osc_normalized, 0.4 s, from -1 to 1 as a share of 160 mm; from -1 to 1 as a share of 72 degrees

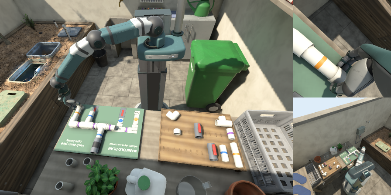R 320 -561 928, 7 60 -80, -10 -79 -60, 43, tips 15 18 124, 24 76 125, 6 76 125. Base. Camera 877 -56 1732, -61 0 -79, 2 100 -2

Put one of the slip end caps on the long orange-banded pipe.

[0.001, -0.003, 0.012, 0.000, 0.000, 0.000, -0.03, 0.000, 0.000, 0.000, 0.000, 0.000, 0.000, 0.000, 0.000, 0.000, 0.000, 0.000, 0.000]
